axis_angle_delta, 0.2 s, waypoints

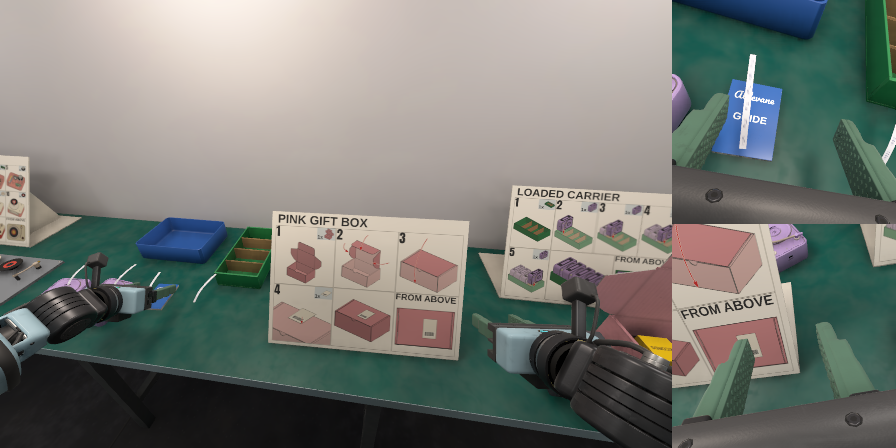R 516 -216 187, 82 9 -57, 10 -99 -1, 50. L 603 520 72, 82 5 -57, 6 -100 -1, 83. Base. Camera 203 12 568, 83 11 -55, 13 -99 0

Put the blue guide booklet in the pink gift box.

right position: 0.0 0.1 -0.1
left position: 0.6 2.1 -0.6; rotation: -0.15 -0.11 0.98 0.6
base: 0.0 0.0 0.0
